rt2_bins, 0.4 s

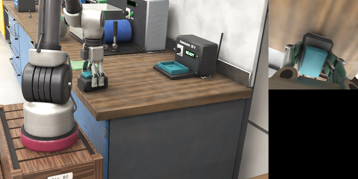R 501 202 37, -1 0 -100, 15 -99 0, 74. Camera 57 -1091 521, 41 84 -36, 90 -42 5

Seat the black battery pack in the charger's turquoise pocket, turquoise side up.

0 131 129 142 128 129 131 109
